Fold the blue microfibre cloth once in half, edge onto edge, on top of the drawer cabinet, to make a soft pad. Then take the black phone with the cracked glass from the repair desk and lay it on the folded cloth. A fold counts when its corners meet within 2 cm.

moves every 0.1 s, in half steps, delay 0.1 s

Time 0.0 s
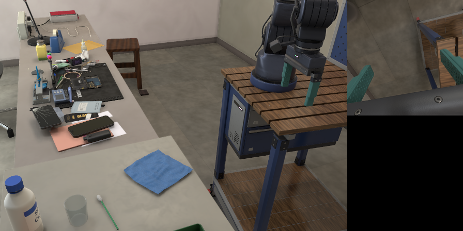C532 R591605452500600500475500597110e610470550

hold
R491502496500504500500
R475504489500508500500
R452510475500516500500
R428516465500522500500
R409520455500530500500
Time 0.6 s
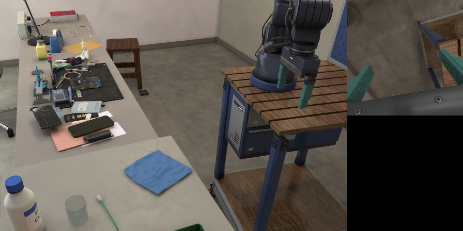C532 R583606448500600500484500599110e607471545

R398522451500534500500
R396522447500534500500
R394522448500534500500
R394522448500534500500
R394522448498536502500
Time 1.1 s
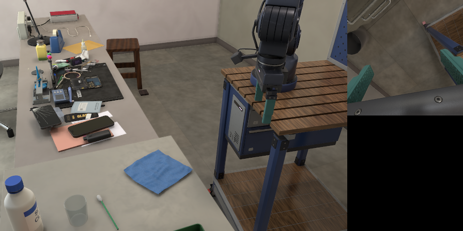C532 R560611437501600500511499599110e598478529

R394522448498536502500
R394522448498534502500
R394522448500534500500
R394522448500534500500
R394522448500536500500
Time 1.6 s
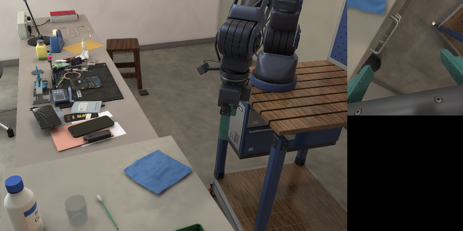C532 R538616426500600500535500594110e591485516

R394522448500534500500
R398522449498534500500
R400522450498532502500
R414518458498528502500
R437514468500522500500
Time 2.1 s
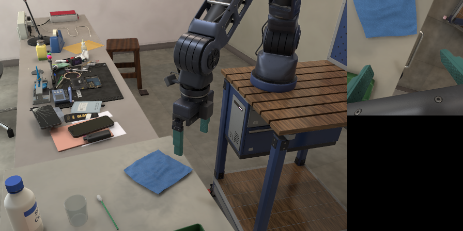C532 R514621414500600500559500581110e579497502

R460508482500514500500
hold
R495500497
hold
hold
